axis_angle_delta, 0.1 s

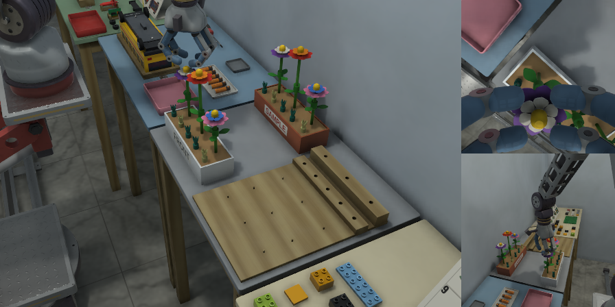R 614 -226 198, 0 0 -100, 70 -71 0, 19, tips 18 -17 130, 18 17 130, -18 17 129, -18 -17 130. Base. Camera 286 -1161 734, 33 69 -64, 90 -43 0

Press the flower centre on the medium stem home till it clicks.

position: 0.0 0.0 0.0; gripper: 1.6; thumb: 0.0 0.2 0.1; index: 0.0 -0.3 0.1; middle: 0.0 -0.2 0.1; ring: 0.0 0.3 0.1
base: 0.0 0.0 0.0
